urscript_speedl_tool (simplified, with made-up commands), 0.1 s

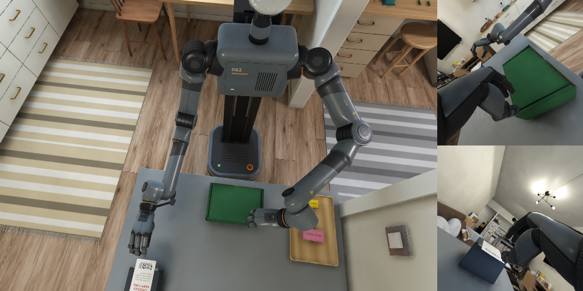R -268 947 1, -10 57 -82, -6 -82 -56, 30, tips 17 23 123, 26 70 125, 6 70 124, -15 70 121. L 174 945 112, -1 100 -1, 100 1 -3, 27, tips 16 -25 123, 25 -69 125, 6 -69 124, -15 -70 121. Base. Camera 1073, 1 91 41, 100 -1 0

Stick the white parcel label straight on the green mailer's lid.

right: speedl(in_tool([0.002, -0.023, 0.048, 0.00, 0.00, 0.00]), a=5)
right: rq_move(176)
right: set_thumb([0.000, 0.000, 0.000])
right: set_index([0.000, 0.000, 0.000])
right: set_middle([0.000, 0.000, 0.000])
right: set_ring([0.000, 0.000, 0.000])
left: speedl(in_tool([0.000, 0.000, 0.000, 0.00, 0.00, 0.00]), a=5)
left: rq_move(181)
left: set_thumb([0.000, 0.000, 0.000])
left: set_index([0.000, 0.000, 0.000])
left: set_middle([0.000, 0.000, 0.000])
left: set_ring([0.000, 0.000, 0.000])
set_base([0.000, 0.000, 0.00])
